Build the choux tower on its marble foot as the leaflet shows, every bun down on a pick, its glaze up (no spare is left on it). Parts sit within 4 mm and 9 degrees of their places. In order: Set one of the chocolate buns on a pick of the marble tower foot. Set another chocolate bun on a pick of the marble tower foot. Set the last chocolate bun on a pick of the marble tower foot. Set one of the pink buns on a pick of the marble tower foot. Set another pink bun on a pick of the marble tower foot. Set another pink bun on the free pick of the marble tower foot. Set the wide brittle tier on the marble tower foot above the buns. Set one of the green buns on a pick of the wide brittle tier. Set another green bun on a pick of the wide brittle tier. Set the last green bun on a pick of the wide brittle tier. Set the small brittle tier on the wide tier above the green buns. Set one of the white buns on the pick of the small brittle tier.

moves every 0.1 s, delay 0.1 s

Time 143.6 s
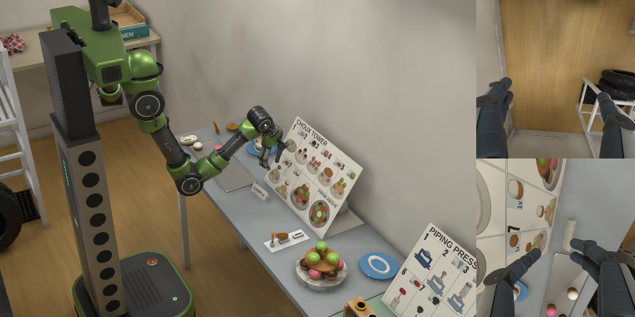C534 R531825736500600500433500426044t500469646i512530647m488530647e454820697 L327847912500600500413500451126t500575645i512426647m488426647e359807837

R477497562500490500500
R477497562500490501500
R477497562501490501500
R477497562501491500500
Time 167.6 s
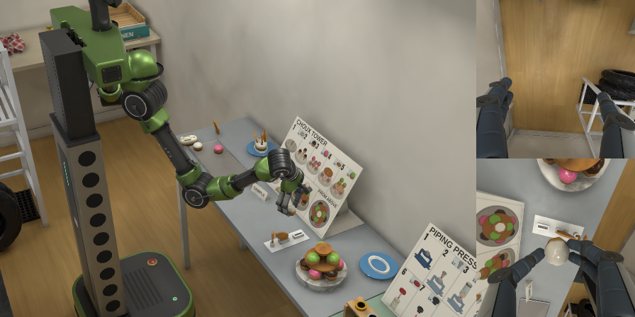C534 R550822651499600501432500427033t500476645i512525646m488526646e471811666 L327847912500600500413500451126t500575645i512426647m488426647e359807838

R532488444499509499500
R532489444499509499500
R532489444499509499500
R531490445500508499500
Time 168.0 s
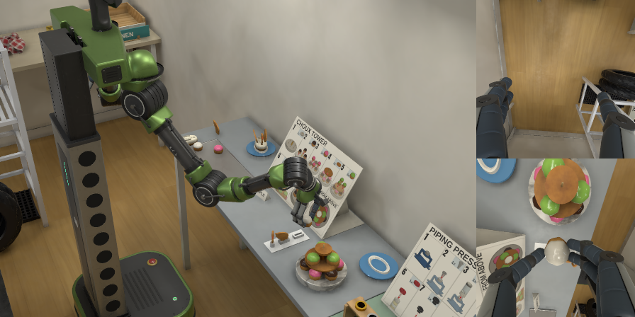C534 R562818631499600500424500435033t500476645i512525646m488526646e481801655 L327847912500600500413500451126t500575645i512426647m488426647e359807838

R526492453500507499500
R520495464499505499500
R512497479499503500500
hold
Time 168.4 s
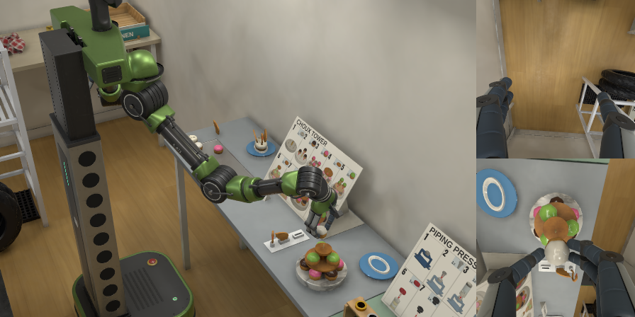C534 R570816617499600500420500440033t500476645i512525646m488526646e487791648 L327847912500600500413500451126t500575645i512426647m488426647e359807838

hold
hold
R499499500500500499500
hold
